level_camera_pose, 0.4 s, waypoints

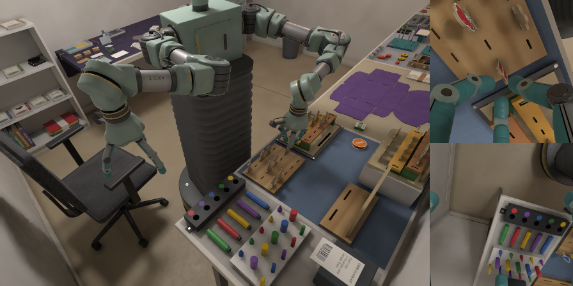R -250 474 455, 0 100 0, 85 0 53, 142, tips 0 -82 147, 71 41 147, -71 41 147. L 240 694 720, -4 100 4, -71 -6 71, 18, tips 0 17 146, 15 -8 147, -15 -9 146. Base. Camera 781, -6 68 73, 100 9 0
R438618364500600500585500553142t500500500i500500500m500500500 L560673430496600504429494571018t500500500i500500500m500500500 B500500500

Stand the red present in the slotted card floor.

L559683430496600504429495571018m501500500
